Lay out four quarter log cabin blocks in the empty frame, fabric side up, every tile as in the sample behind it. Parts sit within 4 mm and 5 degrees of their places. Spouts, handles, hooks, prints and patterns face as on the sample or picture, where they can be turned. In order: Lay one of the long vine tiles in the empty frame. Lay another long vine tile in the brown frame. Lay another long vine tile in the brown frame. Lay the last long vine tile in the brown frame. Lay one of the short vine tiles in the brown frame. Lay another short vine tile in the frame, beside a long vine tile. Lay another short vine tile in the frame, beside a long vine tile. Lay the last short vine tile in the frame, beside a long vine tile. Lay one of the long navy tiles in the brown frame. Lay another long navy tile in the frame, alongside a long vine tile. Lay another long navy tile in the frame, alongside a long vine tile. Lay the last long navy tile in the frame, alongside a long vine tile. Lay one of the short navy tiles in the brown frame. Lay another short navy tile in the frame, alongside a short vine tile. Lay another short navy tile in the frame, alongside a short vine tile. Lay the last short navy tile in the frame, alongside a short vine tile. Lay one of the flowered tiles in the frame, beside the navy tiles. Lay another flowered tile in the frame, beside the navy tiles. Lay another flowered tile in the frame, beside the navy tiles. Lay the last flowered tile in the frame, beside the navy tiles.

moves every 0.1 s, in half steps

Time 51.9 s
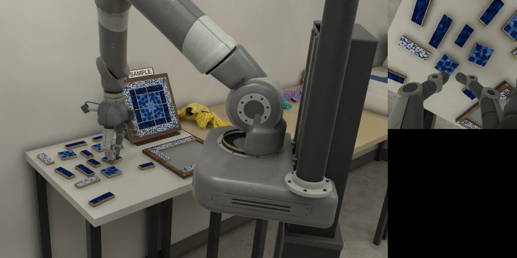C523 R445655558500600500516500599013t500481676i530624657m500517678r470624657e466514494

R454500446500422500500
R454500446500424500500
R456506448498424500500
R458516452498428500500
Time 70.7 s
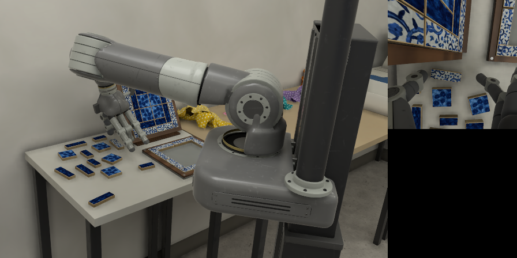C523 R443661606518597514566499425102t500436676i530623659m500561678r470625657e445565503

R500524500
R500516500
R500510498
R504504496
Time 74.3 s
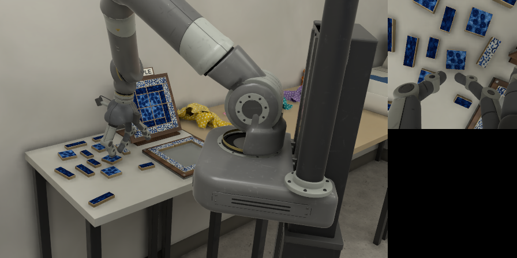C523 R447658573488599507545499589016t500476675i530621660m500515677r470623658e464518499

R500498496498426496500t500503501r500502499
R498498498498426496500t500504501
R498498500498426496500t500503499m500495498
R500498502500426496500t500509497i500500499m500486494r500496504
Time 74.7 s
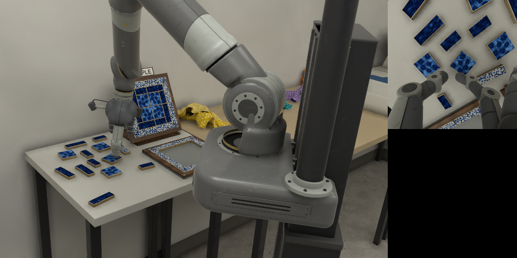C523 R446658573489599499488500599012t500480676i530621660m500515677r470625657e469516508

R500498504500426496500t500502500i500505496m500501500r500499500
R498498506500428496500e511502524
R498498508500426498500i500505496r500502498
R499498512502426498500i500505496
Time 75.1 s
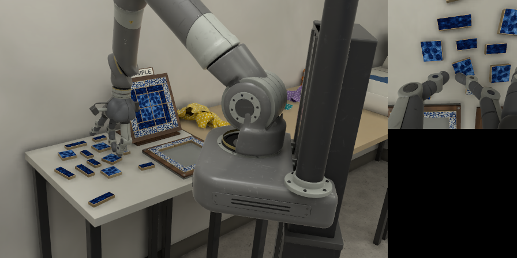C523 R446657574493600495441500581011t500481676i530623659m500516677r470624657e473516514

R501498516504426498500i500502498
R501498518504426498500
R501498520502426498500i500501499
R501498526502426498500i500503497e507508522
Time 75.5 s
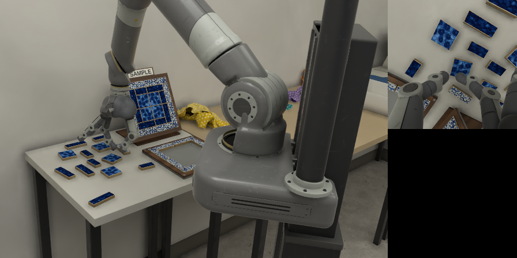C523 R447657578498600495406500535013t500481676i530622659m500517678r470625657e476516519

R501500532504426498500i500503497e507508522
R502500536504426500500e515508529
R502498542504428500500i500503497
R502498550504430500500
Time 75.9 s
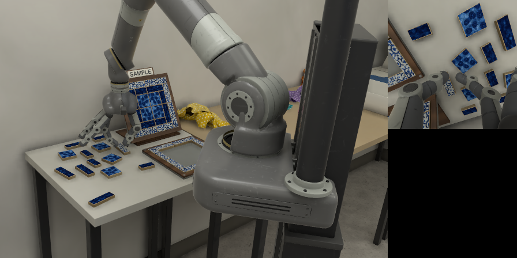C523 R447657586501600497402500478013t500481676i530622659m500517678r470625657e479518526

R502498552504436502500
R504498544502454502500
R503498530502474502500
R501500514502488500500
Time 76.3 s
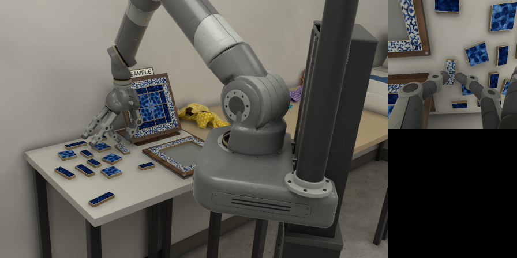C523 R448656596501600499417500444013t500481676i530622659m500517678r470625657e483520532

R498500504
R500500500500500500500
hold
R500502500
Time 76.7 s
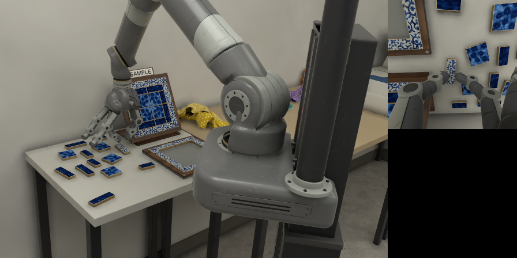C523 R448656596501600499418501443013t500481676i530622659m500517678r470625657e483521533

R500514498500500502500
R502528498
R502532500502500502500
R500526500
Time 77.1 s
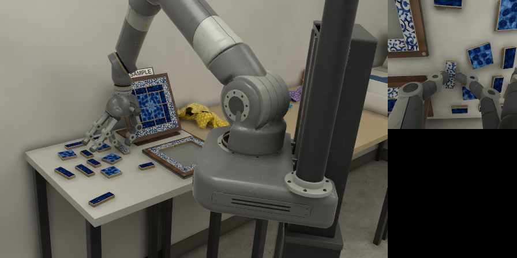C523 R448662596500600500418500442013t500481676i530622659m500517678r470625657e482523534

R500518498
R500512500
R500506500
hold
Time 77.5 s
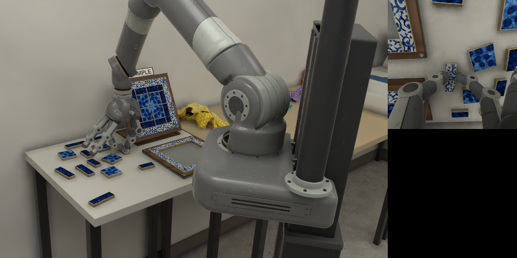C523 R448664596500600500418500442013t500481676i530622659m500517678r470625657e482524535

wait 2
Rt500504500i500503498m500497500
Rt500505500m500496500
Rt500505500m500496500
Rt500505500m500496500
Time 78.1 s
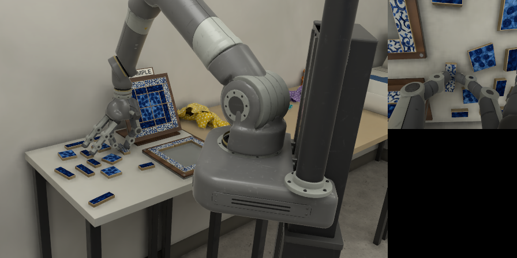C523 R448664596500600500418500442006t500485676i530624657m500514678r470625657e482524535

Rt500505500m500496500
Rt500505500m500496500
R500498500t500501500m500499500
R500488500t500503498i500496503m500494497r500496503
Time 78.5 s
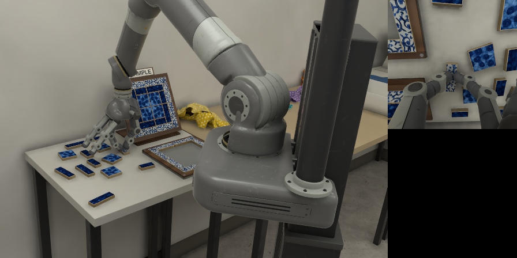C523 R448664596500600500418500442002t500487677i530625657m500513679r470625657e482524535

R502476498i500493506r500493506
R514470489500502500500i500493506r500493506
R529472481500508500500i500493505r500492506
R557480469500520500500i500492506r500492506
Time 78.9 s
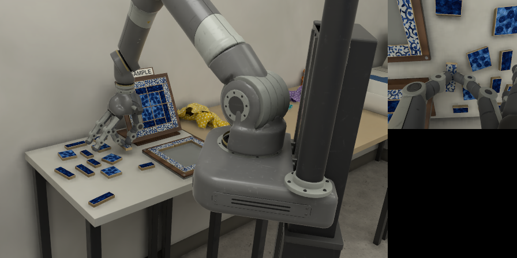C523 R450659594500600500417500444002t500487676i530618662m500512678r470618662e485519532

R582488460498534500500i500492506r500492506
R600494460498544500500i500494504r500492505
R607498465500550498500i500494504e527464481
R607500473500556498500e523472485
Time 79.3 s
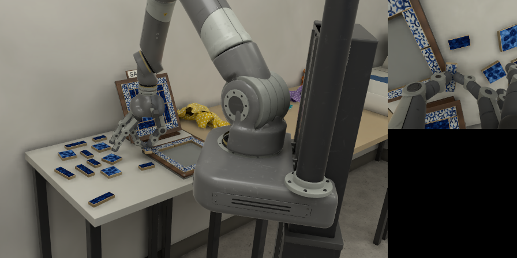C523 R469657586499600500405499469002t500487676i530610668m500512678r470609669e492509528

R607500479498562500500e528478495
R611500485498566500500
R610500489498566498500
R606500493498568498500
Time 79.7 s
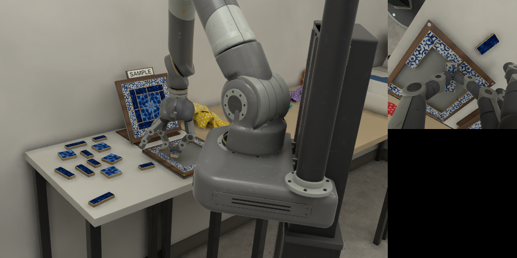C523 R497657582500600500403500524002t500487676i530607670m500512678r470606670e499505528

R602500498500568500500
R598500500500564500500
R590502500500558498500
R564502501500542498500
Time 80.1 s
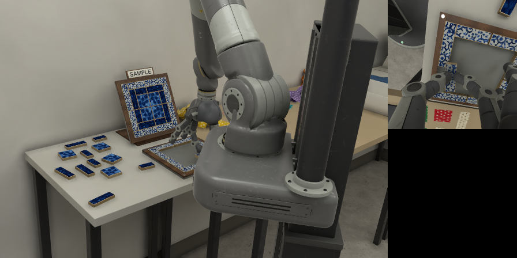C523 R518657581499600500427499568002t500487676i530607670m500512678r470607670e506504531

R538502500498524498500
R518500499500512498500
R502500500
R498500500
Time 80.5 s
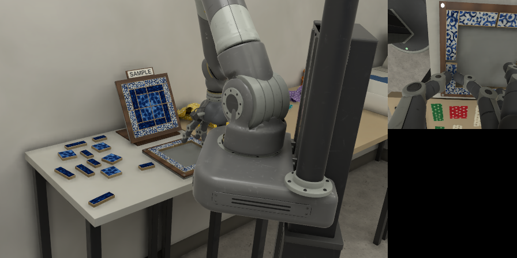C523 R523657581500600500436500577002t500487676i530607670m500512678r470607670e507504532

hold
hold
R500504500
R500510502
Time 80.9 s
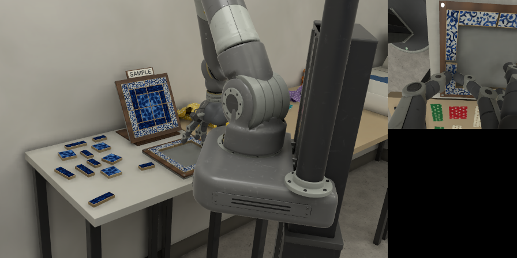C523 R523658581500600500435500576002t500487676i530607670m500512678r470607670e506504532

R500518502
R500520500
R500518498
R500514500
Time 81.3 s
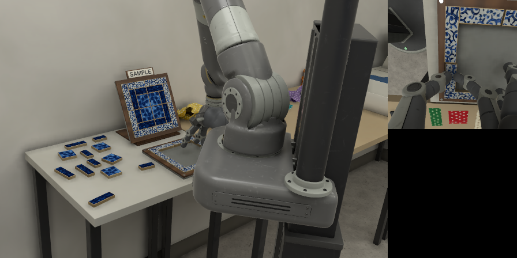C523 R523662581500600500435500576002t500487676i530607670m500512678r470607670e507507535

R504508500
R508502498
hold
hold
